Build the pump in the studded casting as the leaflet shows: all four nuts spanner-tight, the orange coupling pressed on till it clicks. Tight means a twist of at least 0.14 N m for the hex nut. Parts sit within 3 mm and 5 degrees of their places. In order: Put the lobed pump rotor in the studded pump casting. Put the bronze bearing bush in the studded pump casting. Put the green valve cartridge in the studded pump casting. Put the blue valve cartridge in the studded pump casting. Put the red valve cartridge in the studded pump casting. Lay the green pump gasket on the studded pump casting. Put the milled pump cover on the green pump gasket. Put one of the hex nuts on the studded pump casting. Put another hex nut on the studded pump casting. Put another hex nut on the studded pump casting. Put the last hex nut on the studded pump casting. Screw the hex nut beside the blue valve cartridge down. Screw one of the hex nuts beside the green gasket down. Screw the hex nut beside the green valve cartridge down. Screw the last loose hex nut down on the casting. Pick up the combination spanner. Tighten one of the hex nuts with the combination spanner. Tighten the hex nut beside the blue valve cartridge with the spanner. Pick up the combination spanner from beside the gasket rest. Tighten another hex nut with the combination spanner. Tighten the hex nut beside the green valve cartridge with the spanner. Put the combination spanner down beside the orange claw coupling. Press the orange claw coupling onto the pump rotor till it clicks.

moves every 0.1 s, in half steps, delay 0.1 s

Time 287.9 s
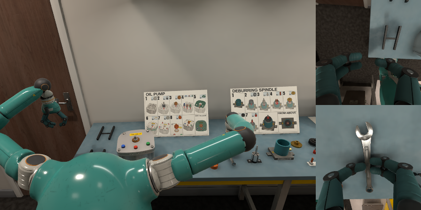C528 R587704480500600498600500502007t500486630i512511631m488510631e573624411 L357643481501600501600499496026t500522629i512479630m488479631e311614429

R500506500
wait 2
Rt500506496i500494497m500495497
Rt500502499i500498499m500498499
Rt500499500i500501500m500501500
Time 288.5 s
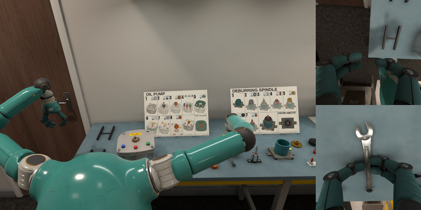C528 R587705480500600498600500502007t500486630i512511631m488510631e573624411 L357643481501600501600499496026t500522629i512479630m488479631e311614429

Rt500498500i500502500m500502500
Rt500496500i500504500m500504500
Rt500493500i500508500m500509500
Rt500492500i500510500m500510500
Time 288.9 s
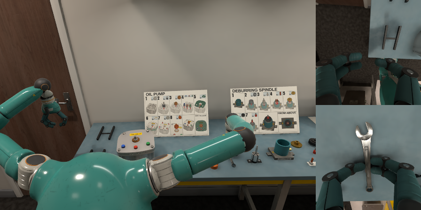C528 R587705480500600498600500502012t500483630i512513631m488513631e573624411 L357643481501600501600499496026t500522629i512479630m488479631e311614429

Rt500494499m500508499
Rt500497499
Ri500502499
hold
hold
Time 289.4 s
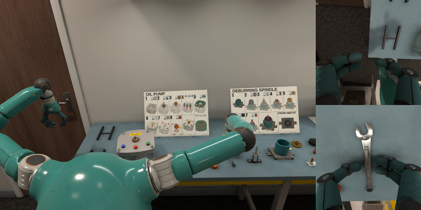C528 R587705480500600498600500502028t500477629i512522630m488522630e573624411 L357644481501600501600499496026t500522629i512479630m488479631e311614429

hold
R500498500
R500496500
R500492500
R500488500
R500476500
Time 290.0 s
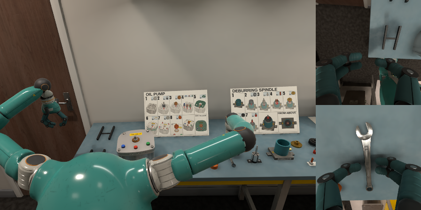C528 R587704480500600498600500502028t500477629i512522630m488522630e573624411 L357643481501600501600499496026t500522629i512479630m488479631e311614429

R498464498500496500500
R489454489500478500500
R473450478500458500500
R458458465500446500500
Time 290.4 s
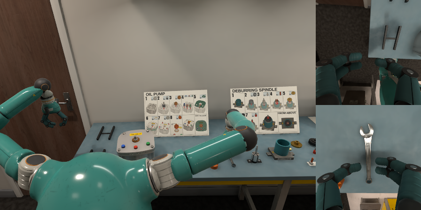C528 R586697479501600499600499509028t500477629i512522630m488522630e573621408 L357644481501600501600500496026t500522629i512479630m488479631e311614429

R445472455500440502500
R439482450500440502500
R439486450500440502500
R445488455500444502500
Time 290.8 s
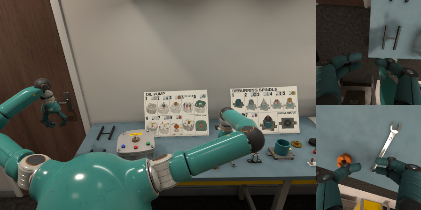C528 R575690470501600500587499550028t500477629i512522630m488522630e574615397 L357643481501600501600499496026t500522629i512479630m488479631e311614429

R450490459500452502500
R462492470500464502500
R473494478498474502500
R485496487498484502500
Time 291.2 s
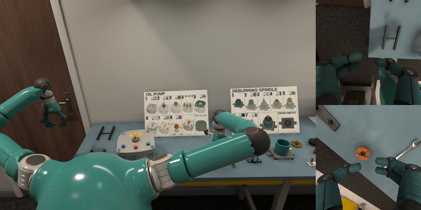C528 R564688461501600501563499578028t500477629i512522630m488522630e573610389 L357643481501600501600499496026t500522629i512479630m488479631e311614429

R492498494500492502500
hold
hold
R500500500500500500500
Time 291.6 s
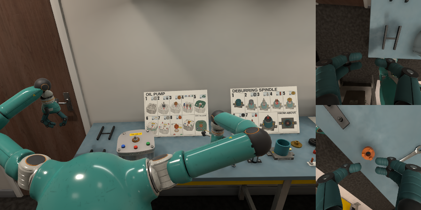C528 R562687459500600500556500583028t500477629i512522630m488522630e573609387 L357643481501600501600499496026t500522629i512479630m488479631e311614429

hold
Ri500500501
Rt500494506i500506506m500506506
Rt500480515i500522515m500522515
Rt500462517i500540516m500540517
Rt500460511i500544510m500544510
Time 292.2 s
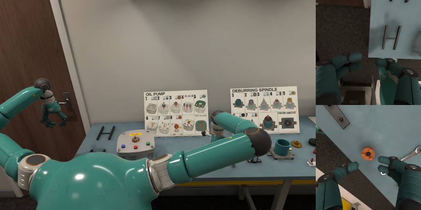C528 R562687459500600500556500583053t500465640i512535641m488535641e573609387 L357643481501600501600499496026t500522629i512479630m488479631e311614429

Rt500471503i500531502m500531502
Rt500482498i500515498m500515498
hold
hold
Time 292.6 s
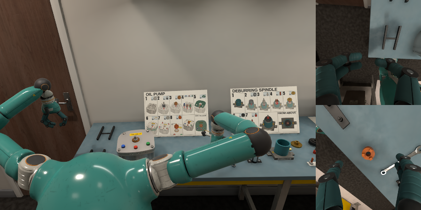C528 R562687459500600500556500583126t500428646i512573647m488573647e573609387 L357643481501600501600499496026t500522629i512479630m488479631e311614429

Rt500504500i500496500m500496500
Rt500512500i500488500m500488500
Rt500512500i500488500m500488500
Rt500510499i500489499m500489499
Rt500507500i500489500m500489500
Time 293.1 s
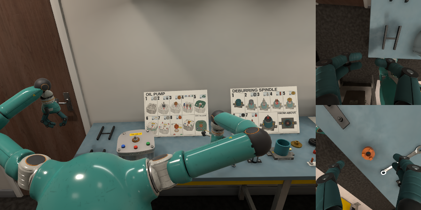C528 R562687459500600500556500583110t500435646i512563647m488563647e573609387 L357643481501600501600499496026t500522629i512479630m488479631e311614429

Rt500505500i500488500m500489500
Rt500505500i500487500m500488500
Rt500506500i500488500m500488500
Rt500508500i500488500m500488500
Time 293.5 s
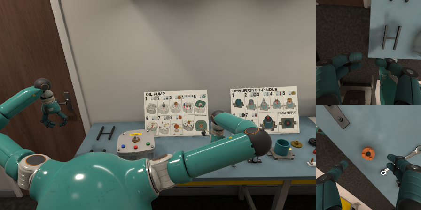C528 R562687459500600500556500583090t500443646i512550647m488550647e573609387 L357643481501600501600499496026t500522629i512479630m488479631e311614429

Rt500508500i500495500m500495500
Rt500509500i500495500m500495500
Rt500509500m500497500
Rt500504500i500499500m500499500
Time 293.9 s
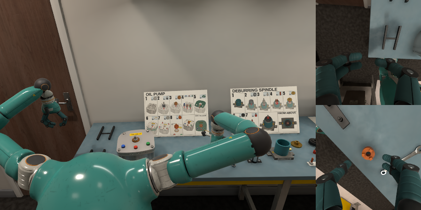C528 R562687459500600500556500583072t500452646i512540647m488541647e573609387 L357643481501600501600499496026t500522629i512479630m488479631e311614429

Ri500496500m500496500
Rt500502500i500499500m500499500
Ri500498500m500498500
Rt500509499i500494499m500494499
Rt500501500i500500499m500499500
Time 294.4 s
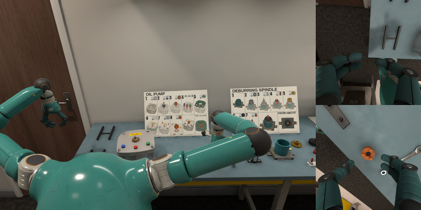C528 R562687459500600500556500583062t500458646i512537647m488538647e573609387 L357643481501600501600499496026t500522629i512479630m488479631e311614429

Rt500502500i500502500m500501500
R500502500t500499500
hold
hold
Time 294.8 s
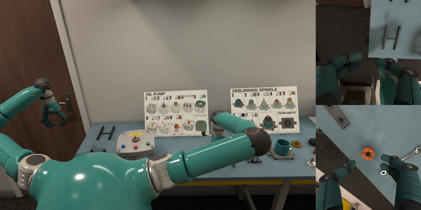C528 R562687459500600500556500583059t500461646i512537646m488537647e573609387 L357643481501600501600499496026t500522629i512479630m488479631e311614429

Rm500501500
hold
hold
hold
R500502500
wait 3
R500504500
R496526502
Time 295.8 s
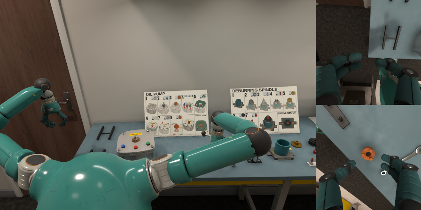C528 R562688459500600500556500583060t500461646i512538646m488538647e573609387 L357643481501600501600499496026t500522629i512479630m488479631e311614429

R494550504498500498500
R496562502
R500560500
R500536500
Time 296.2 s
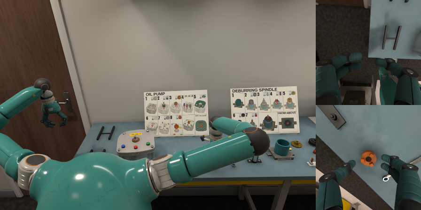C528 R561697459501600499556500583060t500461646i512538646m488538647e574612391 L357644481501600501600499496026t500522629i512479630m488479631e311614429

R500512500
hold
hold
Rt500504500i500496500m500496500
Rt500505500i500495500m500495500
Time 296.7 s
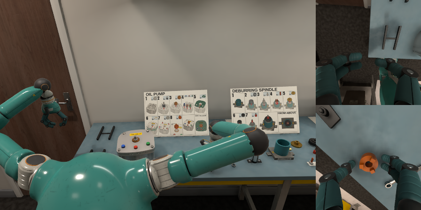C528 R561702459501600500556500583060t500461646i512538646m488538647e574613392 L357643481501600501600499496026t500522629i512479630m488479631e311614429

Rt500505500m500495500
Rt500505500i500495500m500495500
Rt500505500i500495500m500495500
Rt500505500i500495500m500495500
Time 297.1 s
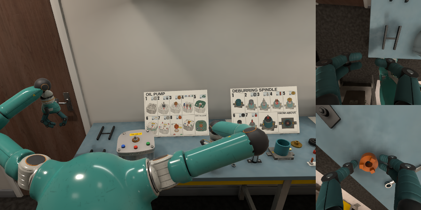C528 R561701459501600500556500583048t500467646i512532646m488532647e574613392 L357643481501600501600499496026t500522629i512479630m488479631e311614429

Rt500505500i500495500m500495500
Rt500505500i500495500m500495500
Rt500505500i500495500m500495500
Rt500505500i500495500m500495500
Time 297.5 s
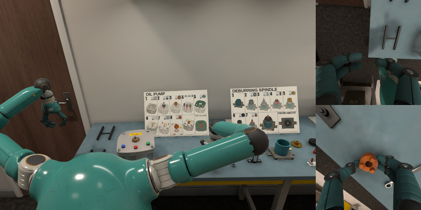C528 R561701459501600500556500583037t500473646i512527647m488526647e574613392 L357643481501600501600499496026t500522629i512479630m488479631e311614429

Rt500501500i500500501m500495500
Rt500507498i500496499m500496499
Rt500518493i500486496m500487496
Rt500528488i500478492m500480492
R500498500t500526489
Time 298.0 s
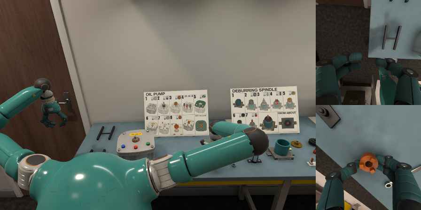C528 R561701459501600500556500583032t500476645i512525647m488524647e574613392 L357644481501600501600499496026t500522629i512479630m488479631e311614429

R500492500t500526489i500478492m500479493
R500480500t500527489i500478492
R498458500t500527488i500477492m500479493
R498434500t500528488
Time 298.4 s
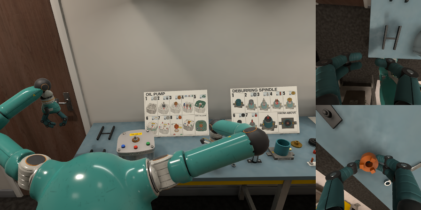C528 R561698459501600500556500583031t500476645i512525646m488523646e574612392 L357643481501600501600500496026t500522629i512479630m488479631e311614429

R498412500500494500500t500529487i500475491m500477492e497490476
R494400502500488502500
R475400509500480502500
R453410513500472500500
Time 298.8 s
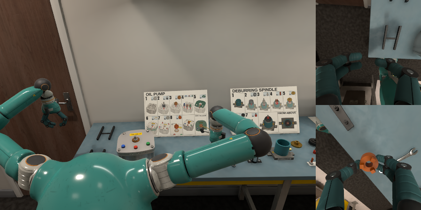C528 R560679460500600500551500586030t500476645i512525646m488523646e573610387 L357643481501600501600500496026t500522629i512479630m488479631e311615430

R427432520498468500500
R408454525498468500500
R400474528500468500500
R396482530500468500500
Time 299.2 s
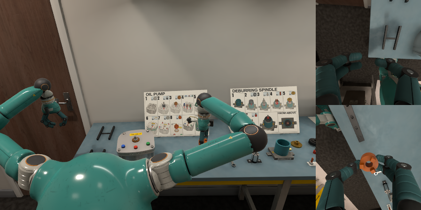C528 R543665464501600500529500596030t500476645i512525646m488523646e573611394 L357643481500600501600500496026t500522629i512479630m488479631e311615430

R394484530498468500500e485514589
R394484530500468502500e476510591
R394484528500466502500e469506590
R396486528500466500500e460508594
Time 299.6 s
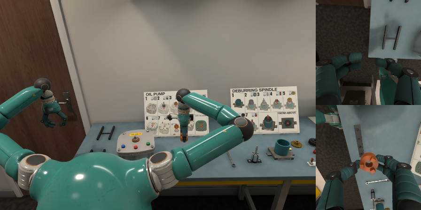C528 R520662470500600500505500600030t500476645i512525646m488523646e570614412 L357643481500600501600500496026t500522629i512479630m488479631e311614430

R394484528500468500500e450510597
R394484528500468502500e442504591
R394486528500468502500
R396484528500468500500
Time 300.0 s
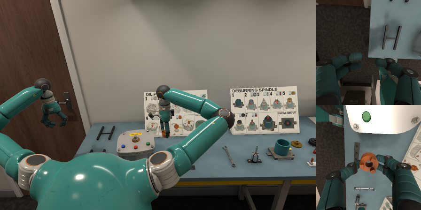C528 R497659476500600500479500598030t500476645i512525646m488523646e559615433 L357644481500600500600500496026t500522629i512479630m488479631e311615430

R396484528500468500500
R398484526500470500500
R408488525502476502500
R421494521502486502500
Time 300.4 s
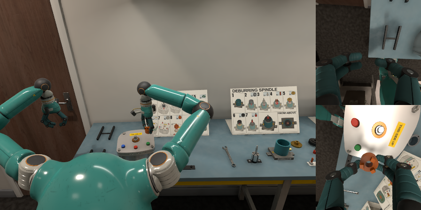C528 R475655482501600499458501591030t500476645i512525646m488523646e542615450 L357643481500600501600500496026t500522629i512479630m488479631e311615430

R443504515500494500500e450496527
R465514510500498500500e471496514
R484516505e488504507
R496512500
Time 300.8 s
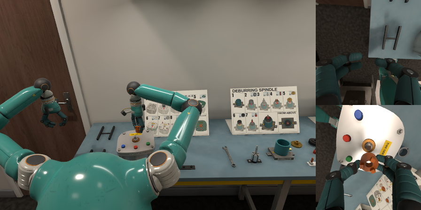C528 R464657485500600499453501588030t500476645i512525646m488523646e531614457 L357644481500600500600500496026t500522629i512479630m488479631e311614430

R502502500
R502502500
hold
hold
R490502493502500500500
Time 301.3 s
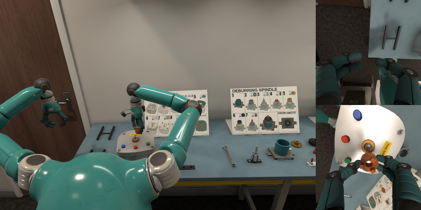C528 R464658485500600500453500588030t500476645i512525646m488523646e531616457 L357643481501600501600499496026t500522629i512479630m488479631e311615430

R479502487
R473502484504500500500
R475504486
R487506491
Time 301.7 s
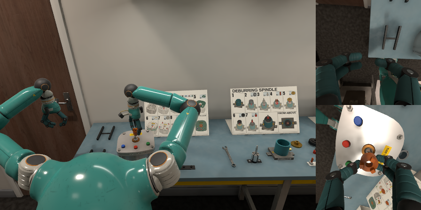C528 R460658483500600502453499588030t500476645i512525646m488523646e529616458 L357643481501600501600500496026t500522629i512479630m488479631e311615430

R496506498
R500506500
R500506500
R500506500
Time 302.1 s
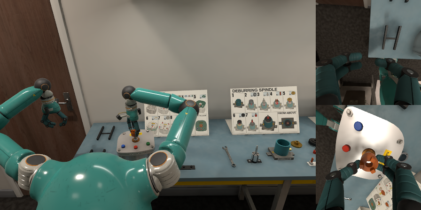C528 R458659482500600502453498588030t500476645i512525646m488523646e528616458 L357643481501600501600500496026t500522629i512479630m488479631e311615430

R500506500
R500508500
R500510500
R500512500
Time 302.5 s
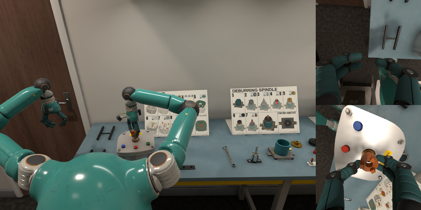C528 R458661482500600502453498588030t500476645i512525646m488523646e528617459 L357643481501600501600499496026t500522629i512479630m488479631e311615430

R500512500
R500514500
R500516500
R500520500
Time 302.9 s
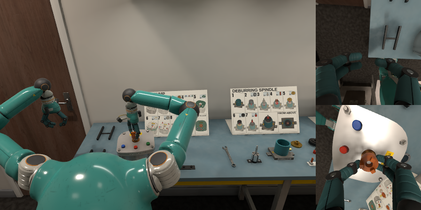C528 R458663482500600502453498588030t500476645i512525646m488523646e529618459 L357643481501600501600499496026t500522629i512479630m488479631e311614430

R500522500
R500520500
R500524500
R500528500
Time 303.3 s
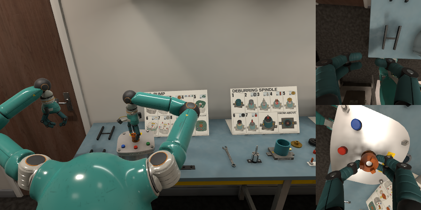C528 R458665482500600503454497589030t500477645i512525646m488523646e529619459 L357643481501600501600500496026t500522629i512479630m488479631e311614430

R500530500
hold
hold
R500514500
R500506500
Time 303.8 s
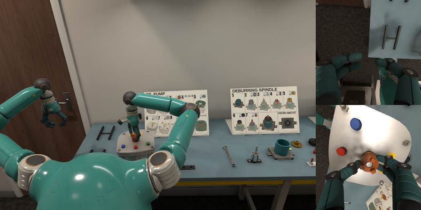C528 R458667482499600503454497589030t500477644i512525646m488523646e529620459 L357643481501600501600500496026t500522629i512479630m488479631e311615430

R500500500
R500496500
R500494500
hold
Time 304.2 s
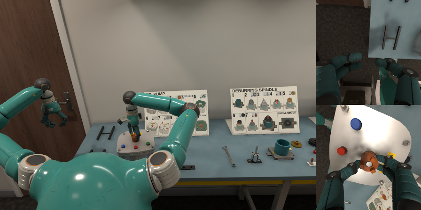C528 R458666482500600502453498589030t500477645i512525646m488523646e529620459 L357643481501600501600499496026t500522629i512479630m488479631e311615430

hold
R500498500t500516495i500487497m500488497
Rt500501500i500499500m500499500
Rt500499500i500501500m500501500
Rt500498500i500503500m500503500
Rt500497499i500503499m500503499
R500498500t500492500i500508500m500509500
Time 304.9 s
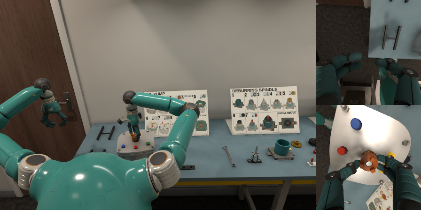C528 R458666482500600502453498588036t500474645i512528647m488526647e529620459 L357643481501600501600499496026t500522629i512479630m488479631e311614430

R500494500t500489500i500508500m500510500
R500490500t500492500
R500480500
R500470498t500498500
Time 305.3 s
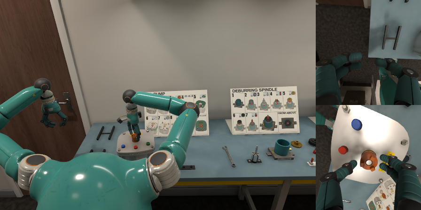C528 R458664482500600502453498588054t500464645i512535647m488535647e529619459 L357643481501600501600499496026t500522629i512479630m488479631e311615430

R506458494e504474492
R517450489e513470487
R543452477e540476474
R566460464e562480462
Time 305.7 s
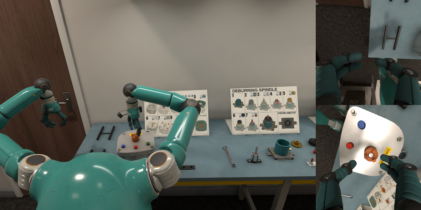C528 R461654480500600502453498588056t500463645i512536647m488536647e530614457 L357643481501600501600499496026t500522629i512479630m488479631e311615430

R581470457500500500500e576470442
R581470455e576468434
R581474455e572484434
R581476457e568492432
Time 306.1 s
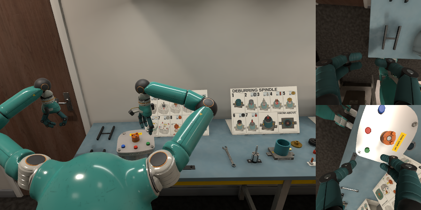C528 R478647471500600503453497588056t500463645i512536647m488536647e545608446 L357643481501600501600499496026t500522629i512479630m488479631e311614429

R570478462498500500500
R554482469
R529490484
hold
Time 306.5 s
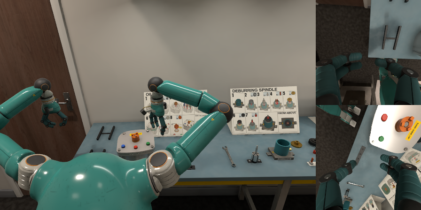C528 R492643463499600503453497588056t500463645i512536647m488536647e557607433 L357643481501600501600499496026t500522629i512479630m488479631e311615429

hold
hold
hold
hold
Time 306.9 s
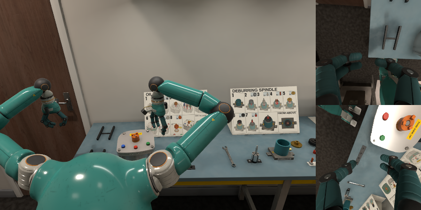C528 R493643463500600502453498588056t500463645i512536647m488536647e557607432 L357644481501600501600499496026t500522629i512479630m488479631e311615430

R500500500
hold
hold
hold
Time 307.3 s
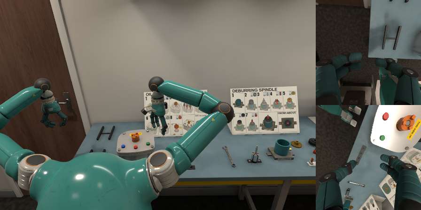C528 R493643463500600502453498588056t500463645i512536647m488536647e557607432 L357643481501600501600499496026t500522629i512479630m488479631e311615430

hold
hold
hold
hold
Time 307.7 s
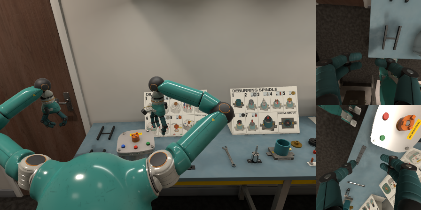C528 R493643463500600502453498588056t500463645i512536647m488536647e557607432 L357643481501600501600499496026t500522629i512479630m488479631e311615430

done
